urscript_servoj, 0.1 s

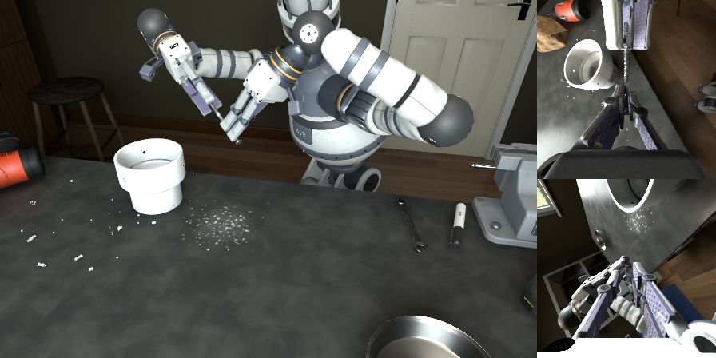R joints 121 13 120 75 -60 -70 -99, 435 124 176, -11 86 -50, -31 -51 -81, 20. L joints 154 66 90 113 -67 -79 -23, 419 205 141, 47 -40 -79, -88 -31 -36, 5. Torso joints 371. Camera 738 812 460, -46 -70 -54, -84 55 0
servoj([2.1064, 0.2322, 2.0940, 1.3037, -1.0509, -1.2249, -1.7219]) # right
rq_move(212) # right
servoj([2.6797, 1.1531, 1.5748, 1.9753, -1.1712, -1.3785, -0.4027]) # left
rq_move(245) # left
set_torso([0.371])

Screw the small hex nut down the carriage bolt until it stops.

servoj([2.0925, 0.2071, 2.1561, 1.2972, -1.1058, -1.2672, -2.2514]) # right
rq_move(255) # right
servoj([2.6924, 1.1486, 1.5831, 1.9671, -1.1653, -1.3893, -0.4017]) # left
rq_move(255) # left
set_torso([0.368])
